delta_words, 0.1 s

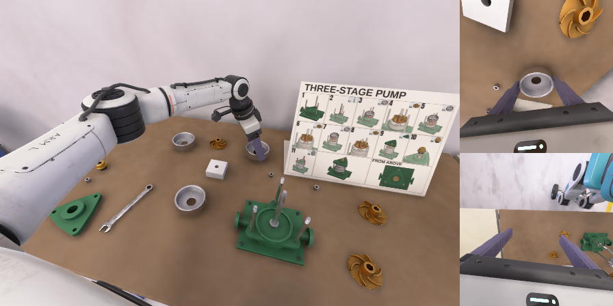R 470 165 -34, 0 100 0, -93 0 36, 128. L 99 450 514, 33 94 9, -27 0 96, 87. Base. Head 21 43. Camera 480, 0 68 74, 100 0 0

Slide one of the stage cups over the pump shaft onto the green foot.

R near 1 L right 1 up 27 away 1 tipaway 0 close 10 B500500500
